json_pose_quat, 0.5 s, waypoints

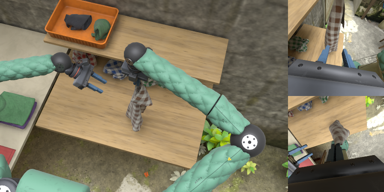R 651 -97 483, 1 0 -100, -10 -100 0, 3. L 634 63 398, 0 -82 -57, -100 -1 0, 41. Base. Camera -19 -317 1705, 45 12 -89, 28 -96 1
{"right": {"position": [0.651, -0.097, 0.483], "rotation": [0.002, 0.999, -0.048, 0.003], "gripper": 0.003}, "left": {"position": [0.634, 0.063, 0.398], "rotation": [0.327, 0.629, -0.625, 0.327], "gripper": 0.041}, "base": [0.000, 0.000, 0.000]}

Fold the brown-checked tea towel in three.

{"right": {"position": [0.652, -0.096, 0.484], "rotation": [0.003, 0.973, -0.231, 0.001]}, "left": {"position": [0.635, 0.036, 0.419], "gripper": 0.037}}
